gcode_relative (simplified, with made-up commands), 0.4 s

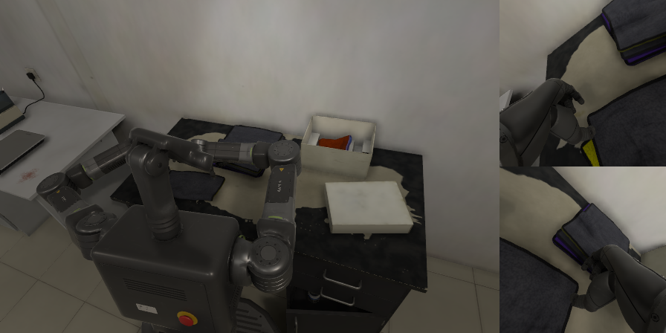R 543 95 57, -3 0 -100, 100 -9 -3, 32, tips 15 14 124, 15 79 126, 6 43 74, -10 40 66, -21 39 60. L 552 310 58, -5 0 -100, -100 -6 5, 30, tips 15 -16 124, 15 -78 125, 6 -43 74, -10 -40 66, -21 -39 59. Base. Camera -209 -303 870, 68 23 -70, 22 -97 -10

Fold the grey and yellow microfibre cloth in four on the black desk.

T1 G91 G1 X-0.4 Y-1.7 Z-4.2
T2 G91 G1 X-0.4 Y-3.0 Z-4.5 A0.0 B0.0 C0.0 S29.9
